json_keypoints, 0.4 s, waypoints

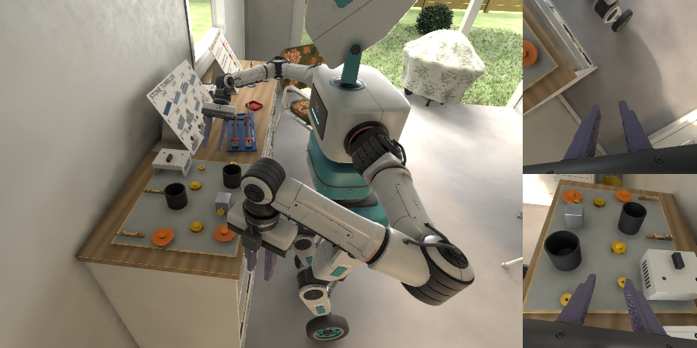R 491 -160 101, 22 63 -75, 96 -29 4, 48. L 340 430 177, 0 0 -100, -82 57 0, 32. Base. Camera 372 787 750, -6 -77 -64, -100 6 2
{"right": {"points": [464.6, -235.6, 190.3, 458.3, -150.4, 99.3, 523.4, -170.3, 101.7]}, "left": {"points": [339.8, 429.7, 297.4, 318.1, 444.9, 177.4, 361.0, 414.8, 177.3]}, "base": [0.0, 0.0, 0.000]}

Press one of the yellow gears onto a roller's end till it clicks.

{"right": {"points": [494.5, -162.5, 154.0, 496.3, -63.0, 77.3, 564.9, -90.9, 78.5]}, "left": {"points": [339.8, 429.8, 297.2, 318.1, 444.9, 177.3, 360.9, 414.8, 177.2]}}
